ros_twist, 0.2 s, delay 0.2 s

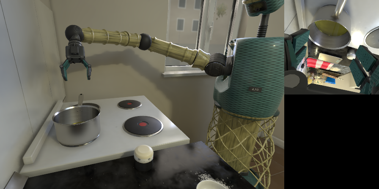R 753 -796 228, 41 41 -82, -71 70 0, 89. Camera 1214 -228 361, -85 -43 -31, -46 89 1

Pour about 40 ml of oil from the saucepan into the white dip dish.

twist: {linear: {x: -0.023, y: -0.025, z: -0.228}, angular: {x: -0.19, y: 0.22, z: 0.02}}
gripper: {position: 0.056}
